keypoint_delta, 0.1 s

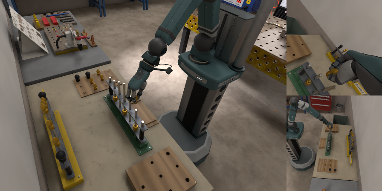R -3 568 577, -5 100 -1, -70 -4 -71, 10, tips 14 34 124, 23 59 125, 6 60 125. Base. Camera 837, 4 69 72, 100 -5 0

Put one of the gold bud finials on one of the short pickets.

R504514490492500491507501505t501508498i499496499m500496498 B500500500
